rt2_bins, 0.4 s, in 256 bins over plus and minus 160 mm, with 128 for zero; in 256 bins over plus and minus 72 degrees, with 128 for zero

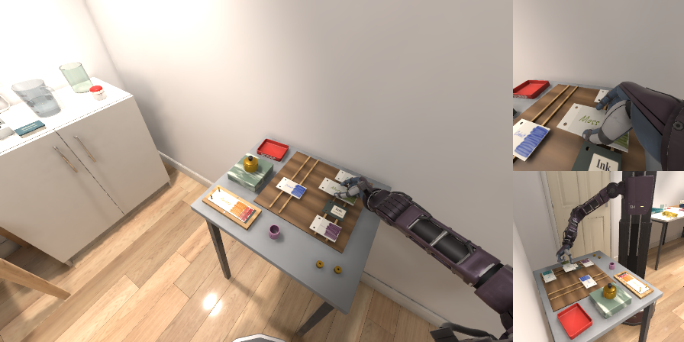R 513 -359 841, 51 50 -70, 70 -71 0, 27, tips 13 10 104, 12 63 105, 5 37 58, -8 33 52, -17 33 47. Base. Head -10 47. Camera 129 -17 1387, 68 -12 -73, -17 -99 0

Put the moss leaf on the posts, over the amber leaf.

0 123 198 129 127 129 129 218 128 128 128 128 128 128 128 128 126 128 128 127 128 129 127 128 128 128 128 128
